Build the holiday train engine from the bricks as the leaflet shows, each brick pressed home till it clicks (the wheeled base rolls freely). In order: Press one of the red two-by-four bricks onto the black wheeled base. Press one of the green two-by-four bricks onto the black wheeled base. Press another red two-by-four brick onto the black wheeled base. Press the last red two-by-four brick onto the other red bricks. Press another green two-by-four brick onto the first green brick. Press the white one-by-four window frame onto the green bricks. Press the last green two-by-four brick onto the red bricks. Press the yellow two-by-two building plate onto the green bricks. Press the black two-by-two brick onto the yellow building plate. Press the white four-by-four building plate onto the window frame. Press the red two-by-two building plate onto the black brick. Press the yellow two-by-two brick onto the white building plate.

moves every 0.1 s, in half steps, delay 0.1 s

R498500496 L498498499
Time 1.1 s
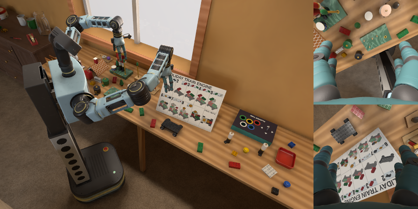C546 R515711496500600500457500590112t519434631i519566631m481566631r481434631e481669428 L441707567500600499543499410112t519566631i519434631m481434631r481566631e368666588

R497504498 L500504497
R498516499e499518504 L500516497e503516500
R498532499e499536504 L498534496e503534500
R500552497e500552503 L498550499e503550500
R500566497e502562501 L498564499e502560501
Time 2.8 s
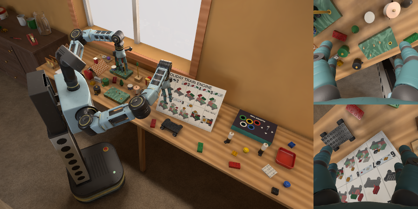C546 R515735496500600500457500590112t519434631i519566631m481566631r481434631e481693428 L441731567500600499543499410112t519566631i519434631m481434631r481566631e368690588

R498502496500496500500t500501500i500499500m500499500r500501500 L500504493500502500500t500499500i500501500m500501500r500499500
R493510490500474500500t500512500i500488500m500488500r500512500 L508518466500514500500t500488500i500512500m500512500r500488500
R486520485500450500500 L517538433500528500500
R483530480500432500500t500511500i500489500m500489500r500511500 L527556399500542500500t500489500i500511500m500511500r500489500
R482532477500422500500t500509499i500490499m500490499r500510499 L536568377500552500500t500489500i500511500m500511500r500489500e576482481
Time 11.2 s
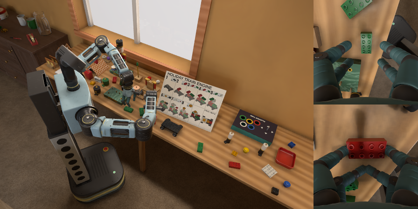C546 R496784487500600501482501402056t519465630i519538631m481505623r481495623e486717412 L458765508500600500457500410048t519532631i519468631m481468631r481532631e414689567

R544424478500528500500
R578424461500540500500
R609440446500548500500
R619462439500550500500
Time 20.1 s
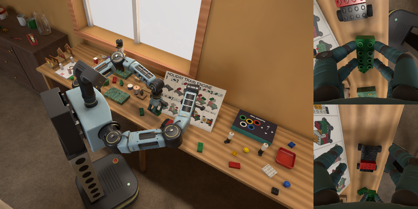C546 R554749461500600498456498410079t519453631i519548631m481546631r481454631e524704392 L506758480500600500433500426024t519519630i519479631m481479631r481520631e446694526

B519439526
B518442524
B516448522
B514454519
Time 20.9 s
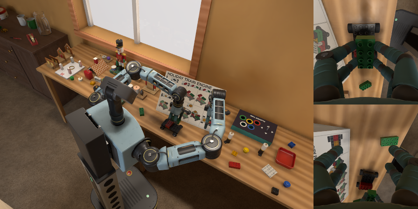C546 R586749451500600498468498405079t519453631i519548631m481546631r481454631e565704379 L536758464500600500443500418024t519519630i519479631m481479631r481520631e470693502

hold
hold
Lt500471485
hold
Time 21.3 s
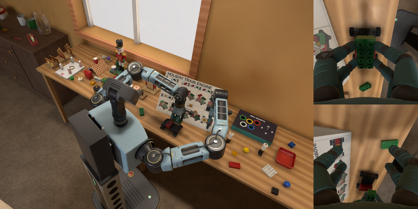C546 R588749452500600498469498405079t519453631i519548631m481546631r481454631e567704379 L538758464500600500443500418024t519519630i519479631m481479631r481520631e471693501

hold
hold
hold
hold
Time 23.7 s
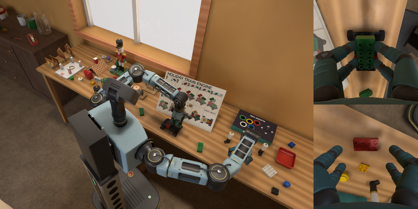C546 R621770402500600499402500518080t519452631i519548631m481548631r481452631e566714348 L538768464500600501443501417024t519519630i519479631m481479631r481520631e473698501

L497506500
L496518499501500498500
L494528501
L494530501
L497528500
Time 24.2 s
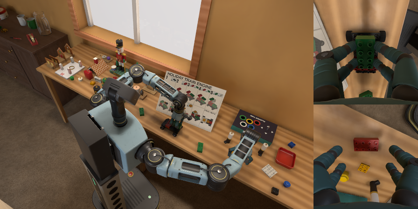C546 R621769401500600499402500518080t519452631i519548631m481548631r481452631e566714348 L538771464500600501444501417024t519519630i519479631m481479631r481520631e473699501

L497526500
L497520500
hold
L497504500
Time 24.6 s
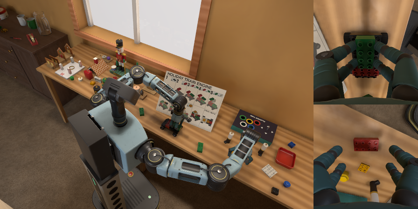C546 R621769401500600499402500518080t519452631i519548631m481548631r481452631e566714348 L538775464500600501444501417024t519519630i519479631m481479631r481520631e474701502

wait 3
L496498502
L494500501498500499500
L494502501
L496506502
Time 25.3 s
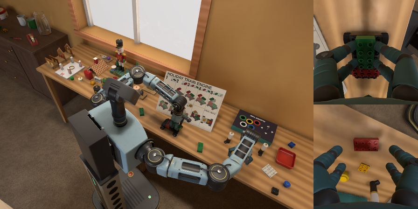C546 R621769401500600499402500518080t519452631i519548631m481548631r481452631e566714348 L538775464501600501444501417024t519519630i519479631m481479631r481520631e474701502

L497512500
L497520500
L497528500
L497534500
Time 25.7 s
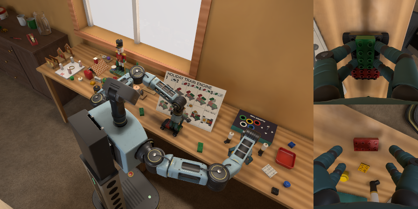C546 R621769401500600499402500518080t519452631i519548631m481548631r481452631e566714348 L538776464501600501444501417024t519519630i519479631m481479631r481520630e473701502

L497534500
L497526500
L496514502
L496502502
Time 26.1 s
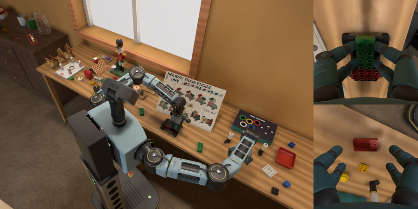C546 R621769401500600500402500518080t519452631i519548631m481548631r481452631e566714348 L538777464502600501444502417024t519519630i519479631m481479631r481519630e474702502

L496500502
hold
hold
hold
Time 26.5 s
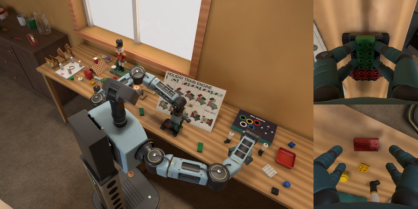C546 R621770401500600499402500518080t519452631i519548631m481548631r481452631e566714348 L537777464501600501444501417024t519519630i519479631m481479631r481520630e474702502

L497500500
hold
hold
R499524514503502500500e503500512 Lt500484494i500526489m500525489r500476489
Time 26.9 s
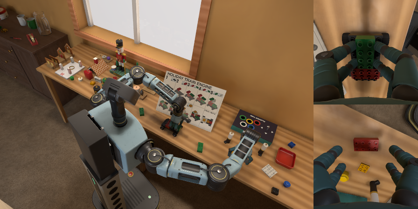C546 R621769401500600499402500518080t519452631i519548631m481548631r481452631e566714348 L537777464501600501444501417024t519519630i519479631m481479631r481520630e474702502

R501550526 L497498500t500500499i500501500m500501500r500501500
R501568526 L497496500t500502500i500498500m500498500r500502500
R500570517500502500500 L497492500t500504500i500496500m500496500r500504500
R498558509 L497476500t500507501i500493500m500493500r500507500
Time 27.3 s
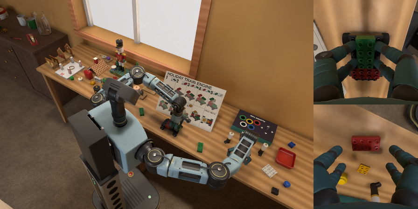C546 R622776404500600500402500519080t519452631i519548631m481548631r481452631e567715351 L537777464501600501444501417028t519522630i519477631m481477631r481522630e473702502

R497544500 L497454500500498500500t500509501i500492500m500493500r500508501
R496526499 L496418502501478498500t500506501i500495500m500495500r500506501e488458496
L492388507500456497500i500498500e478440496
L482366521500438497500r500501500
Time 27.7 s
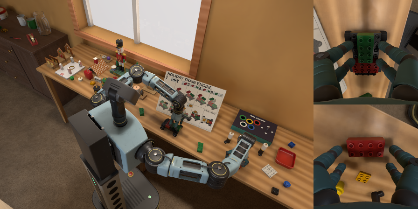C546 R622783405500600500402500519080t519452631i519548631m481548631r481452631e567717352 L537773464501600501444501417042t519529631i519471631m481472631r481528631e472699502

L469366539498426499500
R497498500 L449392569498422499500
L429428597498418499500
L416462617500418500500e396474557
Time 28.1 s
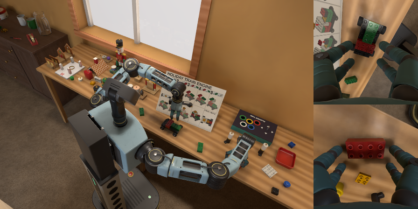C546 R622785405500600500402500519080t519452631i519548631m481548631r481452631e567718352 L534750470502600501480501402044t519530631i519470631m481470631r481530631e465688505

L406482627500418500500e389486557
L401494628500418500500e385496552
L398500629500418500500e382504545
L396502627500418500500
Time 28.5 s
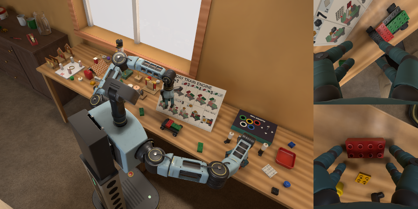C546 R622785405500600500402500519080t519452631i519548631m481548631r481452631e567718352 L520745489503600501525501403044t519530631i519470631m481470631r481530631e447685514

L393502625500418500500
L392502624502418501500
L390502623502416501500
L390502620502416501500e394530509
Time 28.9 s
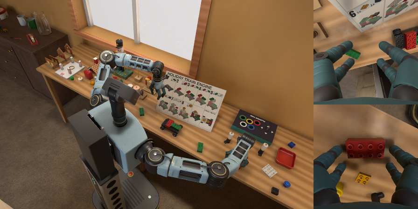C546 R622785405500600500402500519080t519452631i519548631m481548631r481452631e567718352 L504745509503600502565500424044t519530631i519470631m481470631r481530631e427687520

L386502617502418501500e399534503
L383502615502418501500e405538497
L381502614503418502500e410544494
L381502611503418502500e422546492
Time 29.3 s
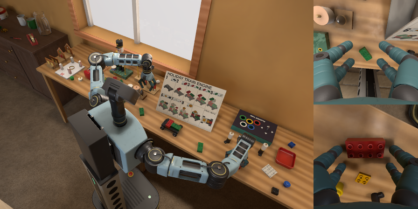C546 R622784405500600500402500519080t519452631i519548631m481548631r481452631e567718352 L487745528502600503592499460044t519530631i519470631m481470631r481530631e409693521

L379502610503418502500
L379504607503418502500
L375504606503416502500
L374504604503416502500
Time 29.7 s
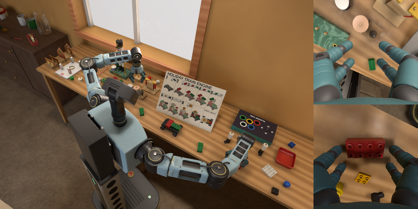C546 R622784405500600500402500519080t519452631i519548631m481548631r481452631e567718352 L469745546500600504600500505044t519530631i519470631m481470631r481530631e396701519

L373502602503416502500
L369502600502418504500
L369504597502418504500
L368510594502418504500
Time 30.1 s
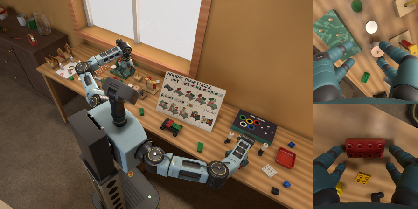C546 R622784405500600500402500519080t519452631i519548631m481548631r481452631e567718352 L449746563498600504587500548044t519530631i519470631m481470631r481530631e389708517

L372524590502418504500
L391560574504416505500
L416594557504418505500
L444614536504426505500
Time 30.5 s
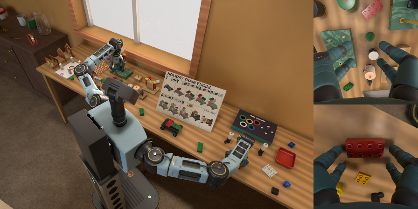C546 R622784405500600500402500519080t519452631i519548631m481548631r481452631e567718352 L429749577496600502557500582044t519530631i519470631m481470631r481530631e387711516

L466608520502438504500
L482578507503458502500
hold
hold
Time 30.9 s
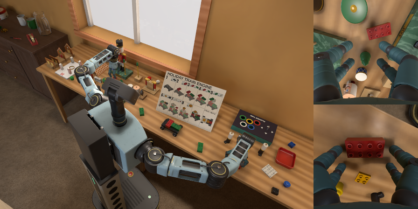C546 R622784406500600500402500519080t519452631i519548631m481548631r481452631e567718352 L423766582493600501524501597044t519530631i519470631m481470631r481530631e387714516

hold
L498500499
hold
Rt500512500i500488500m500488500r500512500
hold
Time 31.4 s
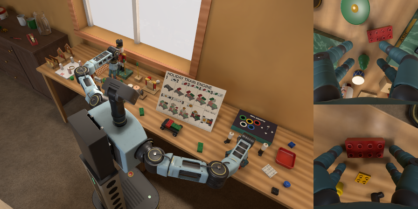C546 R622784405500600500402500519080t519452631i519548631m481548631r481452631e567718352 L422768582493600501520500598044t519530631i519470631m481470631r481530631e386715516

Rt500512500i500488500m500488500r500512500
Rt500512500i500488500m500488500r500512500
Rt500499500i500501500m500488500r500512500
Rm500488500r500512500
